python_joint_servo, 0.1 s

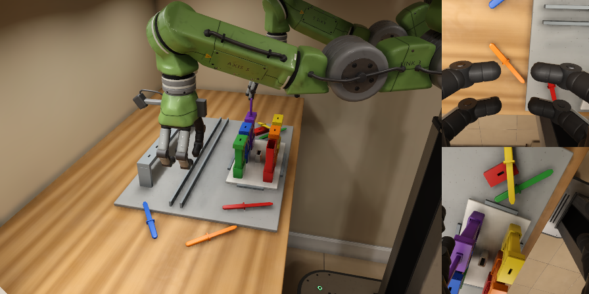R joints -4 -48 87 73 121 147 -78, 386 -176 162, 0 0 -100, -92 -38 0, 126, tips 18 -73 147, 18 73 147, -18 72 147, -18 -72 147. L joints 13 -10 83 35 127 139 -157, 513 298 179, 0 0 -100, -1 -100 0, 24, tips 18 20 131, 18 -20 130, -18 -20 130, -18 20 131. Torso joints 825. Base. Camera 297 865 549, 21 -85 -49, -97 -24 0
right.servo_j([-0.067, -0.835, 1.521, 1.274, 2.104, 2.571, -1.364])
right.gripper.move(0.126)
right.move_thumb(0.018, -0.073, 0.147)
right.move_index(0.018, 0.073, 0.147)
right.move_middle(-0.018, 0.072, 0.147)
right.move_ring(-0.018, -0.072, 0.147)
left.servo_j([0.228, -0.177, 1.448, 0.618, 2.214, 2.423, -2.734])
left.gripper.move(0.024)
left.move_thumb(0.018, 0.020, 0.131)
left.move_index(0.018, -0.020, 0.130)
left.move_middle(-0.018, -0.020, 0.130)
left.move_ring(-0.018, 0.020, 0.131)
torso.move(0.825)
base.move(0.000, 0.000, 0.000)

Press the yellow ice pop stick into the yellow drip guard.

right.servo_j([-0.067, -0.833, 1.521, 1.273, 2.104, 2.571, -1.363])
right.move_thumb(0.018, -0.074, 0.147)
right.move_index(0.018, 0.074, 0.147)
right.move_middle(-0.018, 0.074, 0.147)
right.move_ring(-0.018, -0.074, 0.147)
left.servo_j([0.228, -0.175, 1.447, 0.618, 2.214, 2.423, -2.734])
left.move_thumb(0.018, 0.019, 0.131)
left.move_index(0.018, -0.021, 0.130)
left.move_middle(-0.018, -0.021, 0.130)
left.move_ring(-0.018, 0.021, 0.130)
